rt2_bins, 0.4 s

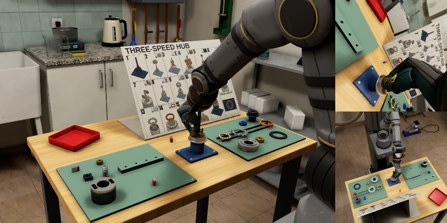R 484 -41 70, 0 -35 -94, 100 1 0, 4, tips 13 27 104, 13 50 106, 5 37 57. Base. Camera -116 465 422, 77 -54 -36, -56 -83 3

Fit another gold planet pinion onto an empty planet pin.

0 129 128 127 128 128 128 255 128 128 128 128 128 128 128 128 128 128 128 128
